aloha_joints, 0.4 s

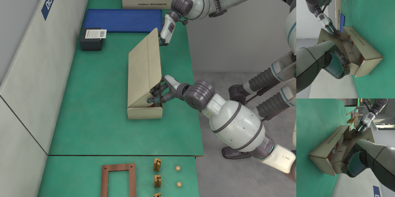R joints 51 36 -32 128 42 -59 -58, 677 -55 945, 81 3 -59, -4 100 -1, 8, tips 22 37 153, 29 56 152, 6 75 153. L joints 33 51 -7 127 65 -51 -73, 666 262 946, 80 3 -60, -4 100 0, 8, tips 22 -38 152, 30 -56 152, 6 -75 153. Torso joints 443. Base. Camera 673 900 1790, 0 -59 -80, -100 0 0
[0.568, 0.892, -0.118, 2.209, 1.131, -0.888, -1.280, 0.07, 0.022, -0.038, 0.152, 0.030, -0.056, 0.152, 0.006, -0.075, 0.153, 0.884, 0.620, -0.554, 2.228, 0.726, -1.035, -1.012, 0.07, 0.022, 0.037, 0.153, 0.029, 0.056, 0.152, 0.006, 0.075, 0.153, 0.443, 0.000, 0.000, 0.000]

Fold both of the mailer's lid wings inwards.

[0.351, 0.845, -0.062, 2.230, 1.056, -0.601, -1.504, 0.00, 0.023, -0.052, 0.148, 0.029, -0.050, 0.150, 0.006, -0.075, 0.153, 0.696, 0.639, -0.551, 2.260, 0.500, -0.752, -1.114, 0.00, 0.023, 0.051, 0.149, 0.029, 0.050, 0.150, 0.006, 0.075, 0.153, 0.442, 0.000, 0.000, 0.000]
